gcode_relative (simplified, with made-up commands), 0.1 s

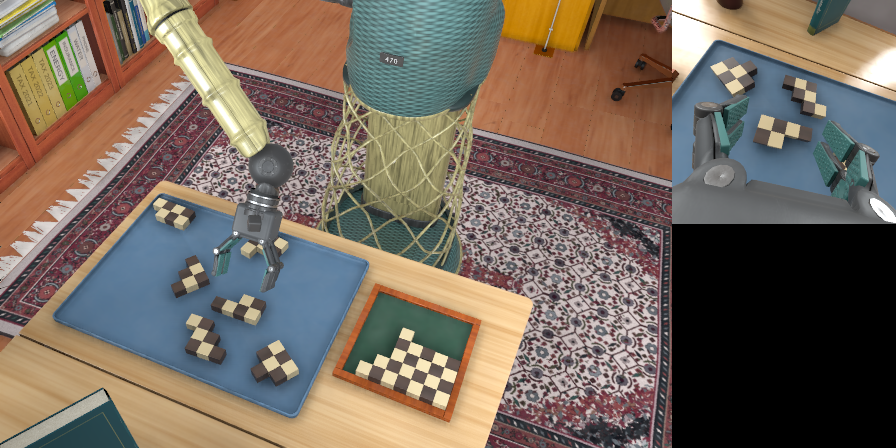R 834 -87 102, 66 1 -75, 2 -100 0, 93. Camera 1443 337 1057, -63 -24 -74, -37 93 2

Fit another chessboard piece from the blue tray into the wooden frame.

G91 G1 X-2.1 Y-14.2 Z0.2 A0.1 B-0.1 C-4.2 S92.8
